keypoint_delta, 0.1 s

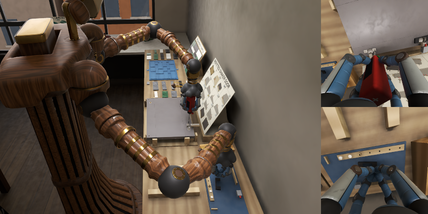R 300 1028 875, 0 100 0, 81 0 59, 5, tips 0 -12 178, 12 -1 178, 1 13 177, -11 0 178. L 180 889 1279, 0 100 2, -58 -2 81, 35, tips 0 29 176, 27 -2 175, -2 -25 175, -28 1 176. Base. Camera 1097, 0 57 82, 100 1 0

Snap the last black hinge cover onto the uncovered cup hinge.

R501501500504499504495499497t500503499i498500498m500498499r503499499 L499514501507499488490499512t500478488i466501479m502533479r533499479 B500500500
